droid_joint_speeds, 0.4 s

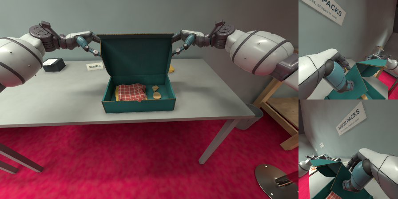R joints 112 50 -70 76 142 -50 -4, 880 -180 273, -22 84 -50, 90 37 22, 42, tips 21 27 153, 30 89 154, 6 90 154. L joints 106 44 -58 68 133 -60 -4, 895 178 271, -28 -82 -51, -87 44 -22, 42, tips 21 -27 154, 30 -89 154, 6 -89 154. Torso joints 335. Base. Head -5 42. Camera 248 -7 491, 74 -7 -67, -9 -100 0

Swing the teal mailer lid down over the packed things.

[-0.07, 0.11, 0.02, 0.21, 0.02, 0.16, -0.18, 0.65, 0.000, 0.000, 0.000, 0.000, 0.000, 0.000, 0.000, 0.000, 0.000, -0.10, 0.13, 0.02, 0.24, 0.06, 0.18, -0.18, 0.65, 0.000, 0.000, 0.000, 0.000, 0.000, 0.000, 0.000, 0.000, 0.000, -0.003, 0.000, 0.000, 0.000, 0.00, 0.00]
